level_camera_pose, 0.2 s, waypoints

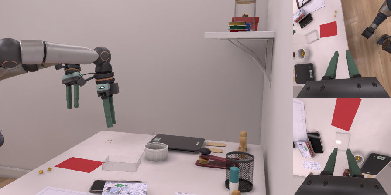R -123 270 1080, 13 99 -3, 17 1 99, 30. L -310 257 1322, 7 89 -45, -89 26 37, 25. Camera 431, 0 17 99, 100 0 0
R469568520513599497517501599030 L422564580507589455411526537025

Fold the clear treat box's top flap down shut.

R469572520 L422569580
